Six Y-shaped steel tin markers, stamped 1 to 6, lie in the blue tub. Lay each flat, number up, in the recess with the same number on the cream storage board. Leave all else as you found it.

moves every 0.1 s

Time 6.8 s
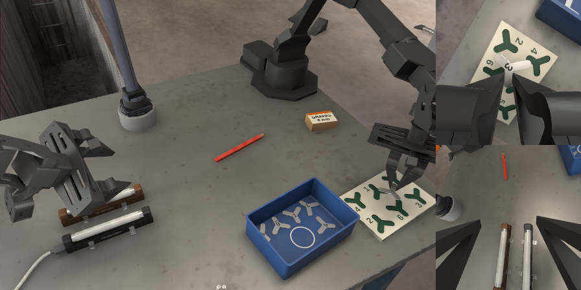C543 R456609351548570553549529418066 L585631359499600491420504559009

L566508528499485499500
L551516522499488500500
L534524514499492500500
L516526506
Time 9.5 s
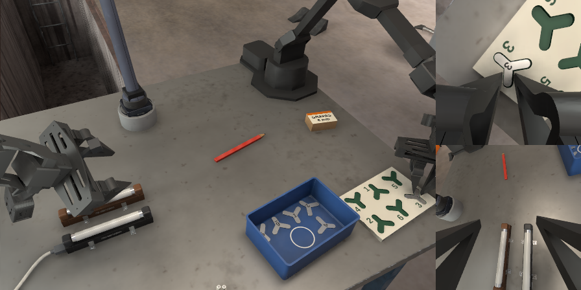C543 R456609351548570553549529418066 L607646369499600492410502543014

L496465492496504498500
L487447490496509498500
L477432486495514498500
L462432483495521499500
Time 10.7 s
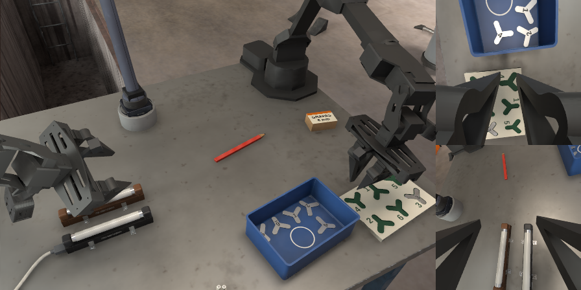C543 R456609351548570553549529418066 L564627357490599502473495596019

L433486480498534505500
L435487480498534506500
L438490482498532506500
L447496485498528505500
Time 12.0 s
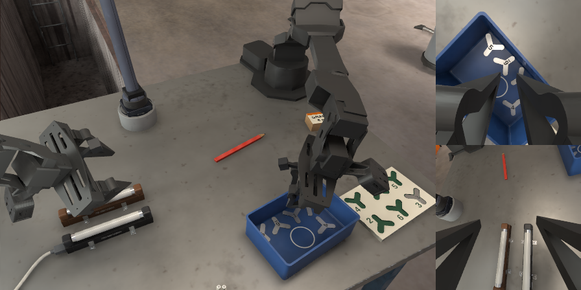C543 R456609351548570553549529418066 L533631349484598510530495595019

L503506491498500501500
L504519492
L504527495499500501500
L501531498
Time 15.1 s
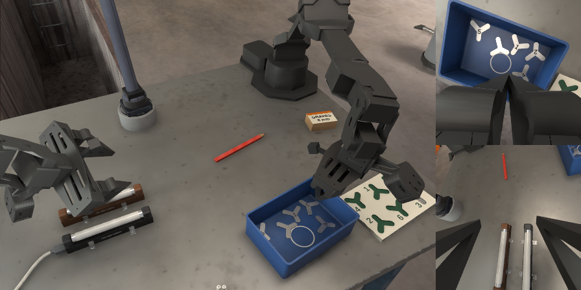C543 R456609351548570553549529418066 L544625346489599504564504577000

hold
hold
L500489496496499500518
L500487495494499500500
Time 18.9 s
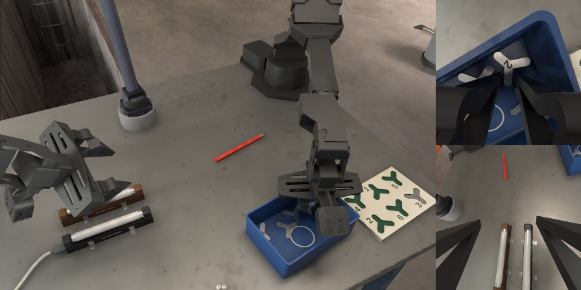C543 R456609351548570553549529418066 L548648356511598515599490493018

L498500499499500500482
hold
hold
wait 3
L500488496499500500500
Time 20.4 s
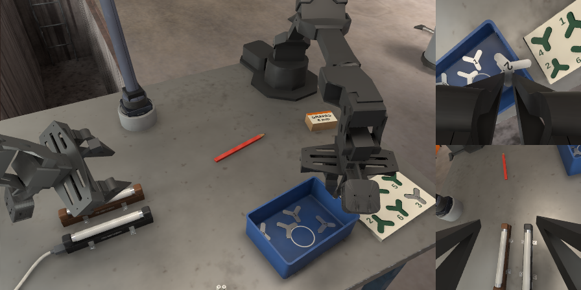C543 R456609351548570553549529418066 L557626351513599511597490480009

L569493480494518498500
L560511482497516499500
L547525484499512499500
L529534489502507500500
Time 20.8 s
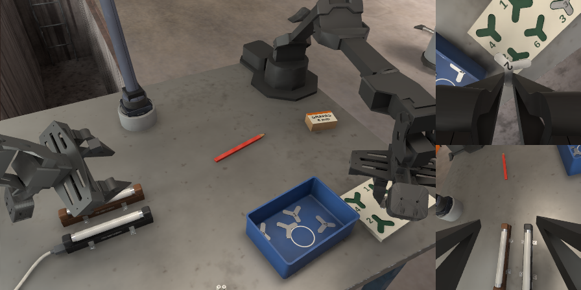C543 R456609351548570553549529418066 L577630346515599507592489462009

L514534492502503500500
L504526494502500500500
L500516495501500500500
L500506496
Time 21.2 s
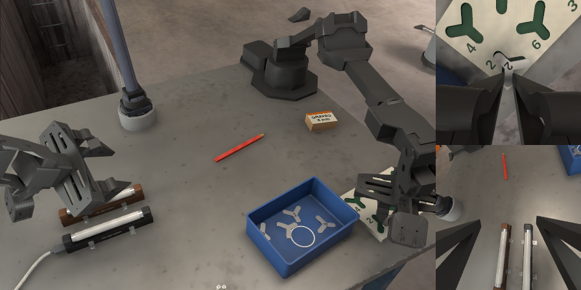C543 R456609351548570553549529418066 L581642345514598512591492459009

L500498497499500500500
hold
hold
L499495496
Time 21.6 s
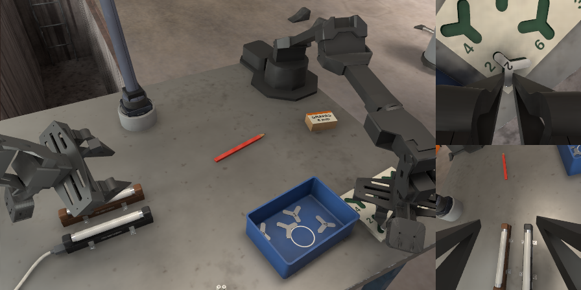C543 R456609351548570553549529418066 L581644345514598513591493459009

L498498496498500501500
L498499496
L499499496
L500497496498500500500
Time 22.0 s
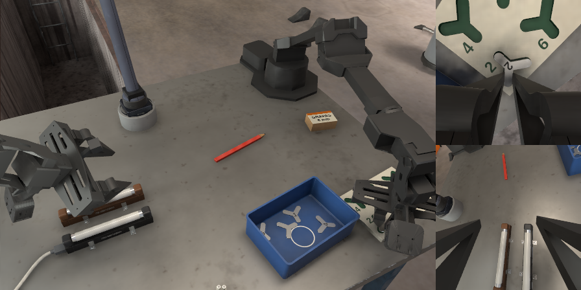C543 R456609351548570553549529418066 L580645345513598513591493459009

hold
hold
hold
L500493497498500500510
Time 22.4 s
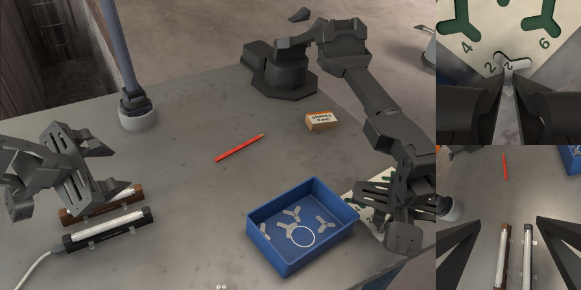C543 R456609351548570553549529418066 L580646345513598514591494459009

L500493497498500500505
hold
hold
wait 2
L497479496496501500507
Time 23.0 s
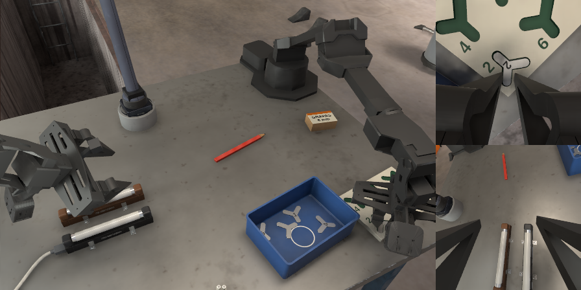C543 R456609351548570553549529418066 L580646345513598514591494459014

L494463496495502500500
L490445497492505500500
L484428496488508500500
L474422497486514502500
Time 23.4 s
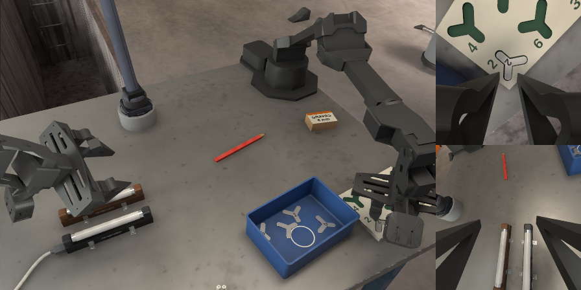C543 R456609351548570553549529418066 L578639345513599511590493456021

L463430498486519504500
L451446499488525505500
L444461500489527506500
L445474500490526506500
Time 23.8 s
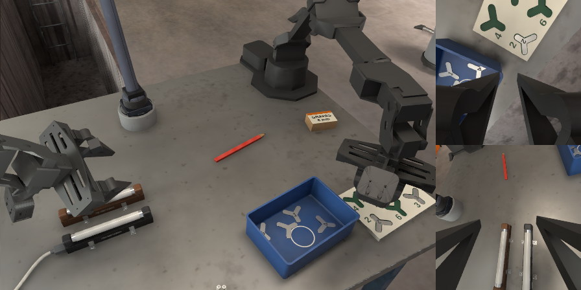C543 R456609351548570553549529418066 L566625345509600499577492437021

L451482500491523506500
L463489499492518505500
L474494499492514504500
L483494499493509503500
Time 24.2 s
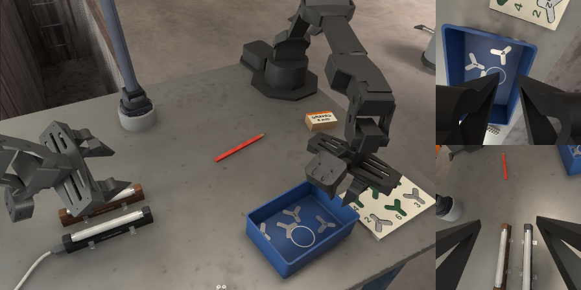C543 R456609351548570553549529418066 L553627346503600493562493422021

L489491498494506502500
L493486498
hold
L497481497495501501500
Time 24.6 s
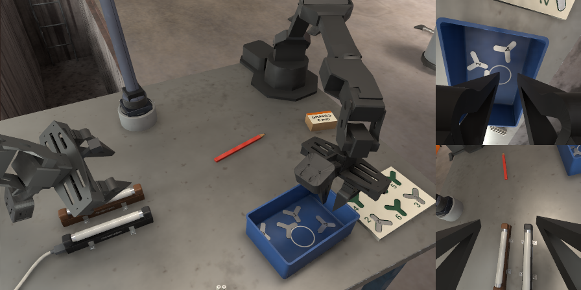C543 R456609351548570553549529418066 L550630346500600492557493418021

hold
L498482498
L499488499
L500498499496500501500
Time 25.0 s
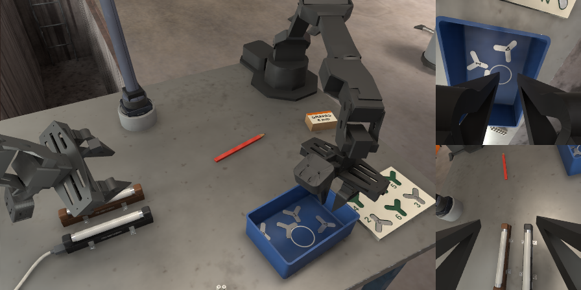C543 R456609351548570553549529418066 L550630346500600491557493418021

L501513499497500501500
L501526498498500501500
L502531497
L502533498
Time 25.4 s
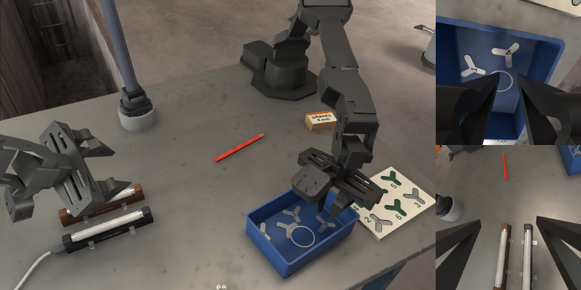C543 R456609351548570553549529418066 L550639346499600490557493418021

L502526498
L501519498
L501513498
L501508498
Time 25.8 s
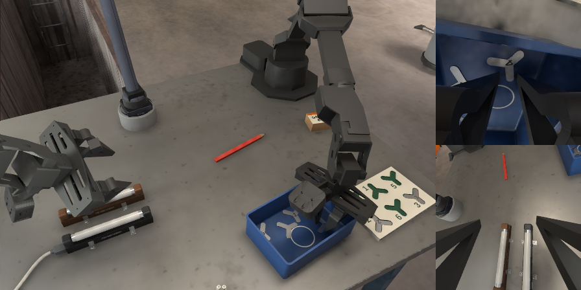C543 R456609351548570553549529418066 L550647346499600491557493418021

hold
hold
hold
L501500499500500501479
hold
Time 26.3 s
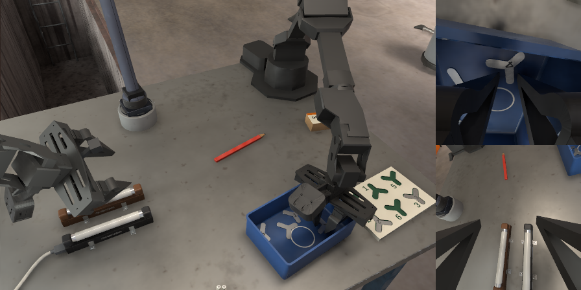C543 R456609351548570553549529418066 L550648345499600490557493418021

hold
hold
hold
L501500499
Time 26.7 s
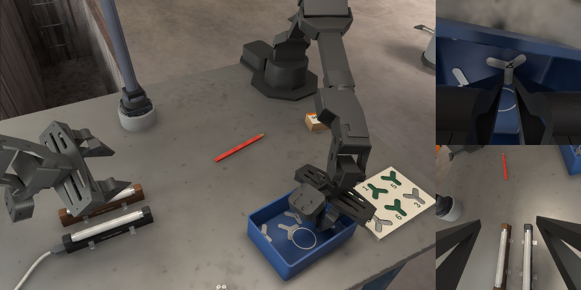C543 R456609351548570553549529418066 L550648346498600490557493418009

hold
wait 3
L501480496497500500500
L501460494495499500500
L502439494
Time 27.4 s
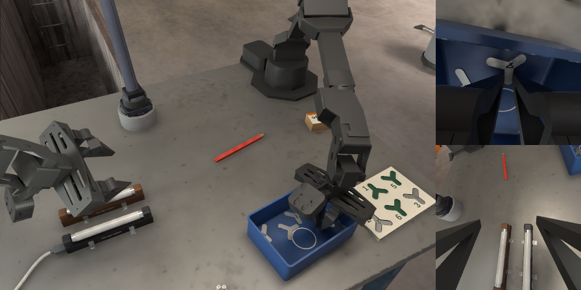C543 R456609351548570553549529418066 L550647346498600492557495418009

L504419493493500500500
L510413499494507500500
L518421509495517500500
L527441519497528500500
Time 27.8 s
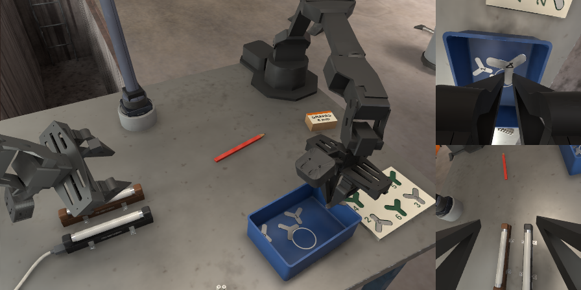C543 R456609351548570553549529418066 L552628348497600492546494412009

L534461525498536500500
L538479532500540501500
L538492535500541501500
L533510532501536502500
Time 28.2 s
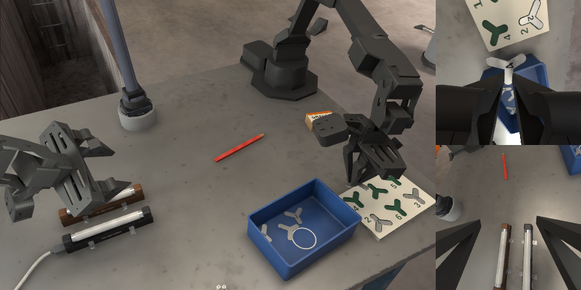C543 R456609351548570553549529418066 L562626357494600496507497400009

L527526525500529503500
L516535514500518503500
L508535506
L502532501499503501500
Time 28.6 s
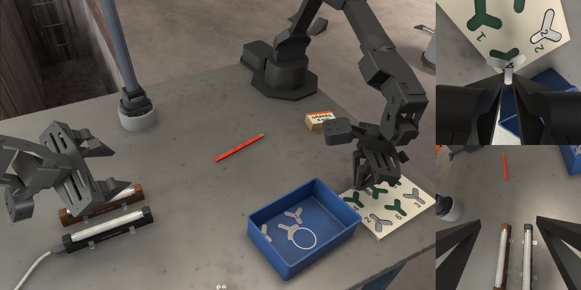C543 R456609351548570553549529418066 L570638363490600500480498402009

L499525500
L499513499
L499505499
hold
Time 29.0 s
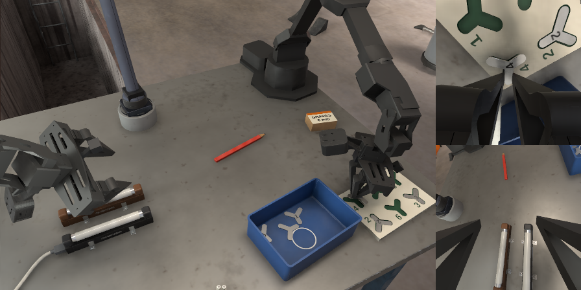C543 R456609351548570553549529418066 L570643363490600500479498402009

hold
L497498498499501501500
L494499497499502502500
L494500497
L495501497499501502500
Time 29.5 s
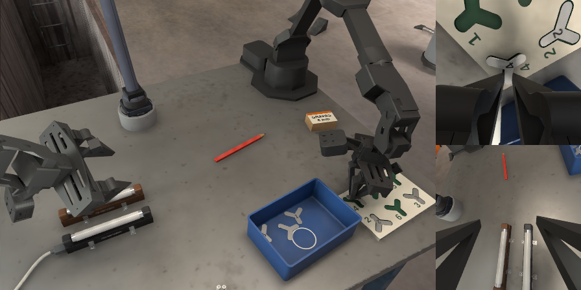C543 R456609351548570553549529418066 L569644364489599501478498402009

hold
L498499498
L499498498
hold
hold
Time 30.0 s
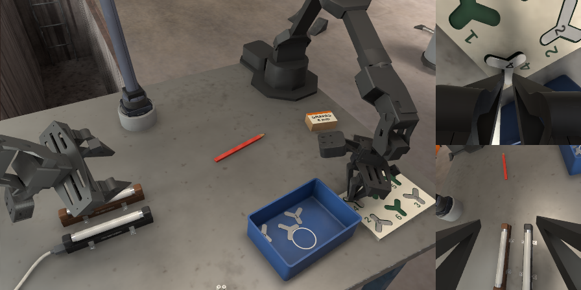C543 R456609351548570553549529418066 L568645363488599500478498402009

L499498499500501500500
L499498500
hold
L500496499
hold
L500496499500500500500
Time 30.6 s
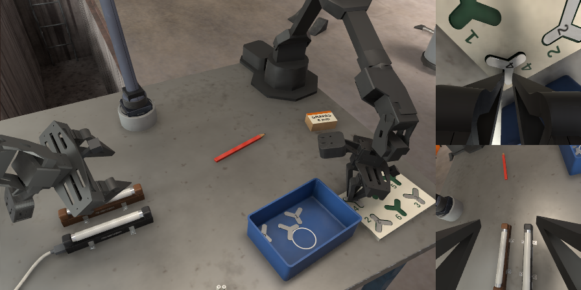C543 R456609351548570553549529418066 L568646364488599501478499403009

hold
hold
L500495497499500499510
L500494497499500499505
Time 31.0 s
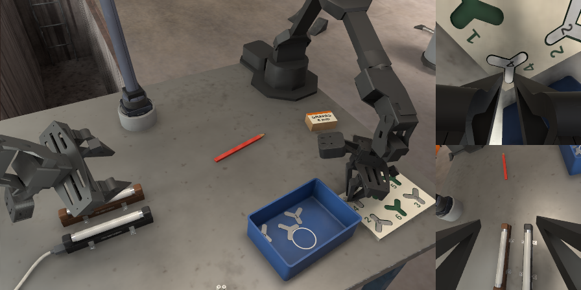C543 R456609351548570553549529418066 L568646364488599502478500403015

hold
hold
L499494496498500500500
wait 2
L498480494497497499506
L495466492495494498500
